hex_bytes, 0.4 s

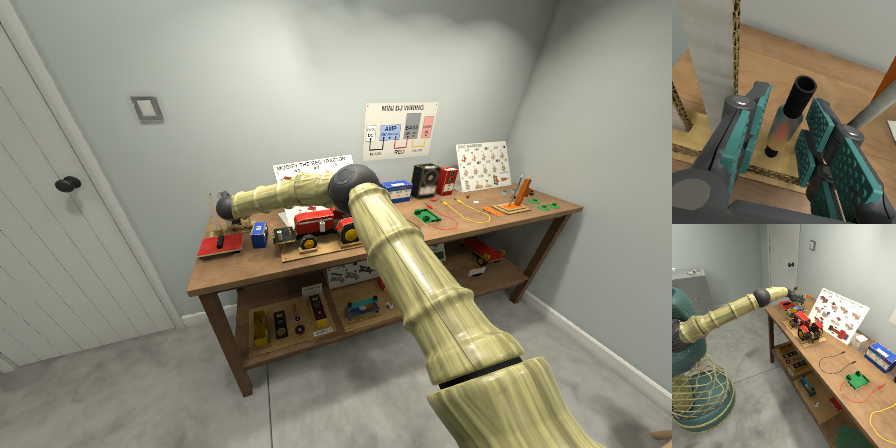R -432 465 872, -30 53 79, 94 0 35, 34. Base. Head -19 30. Camera 549, 0 51 86, 100 0 0

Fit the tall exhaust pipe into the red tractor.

8098037FE800800800DE2800800800800800
